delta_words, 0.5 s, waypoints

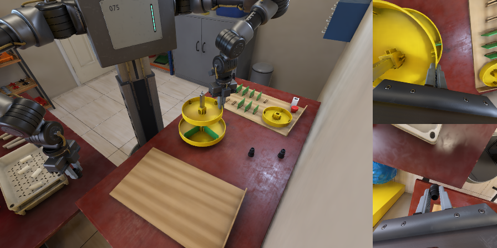R -437 578 387, 0 100 0, 11 0 99, 22. L 135 529 690, 0 100 0, 96 0 28, 1. Base. Camera 679, -3 68 74, 100 5 0

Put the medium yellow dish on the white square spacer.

R right 0 tipaway 0 close 22 L left 1 down 19 tipnear 1 open 18 B500500500
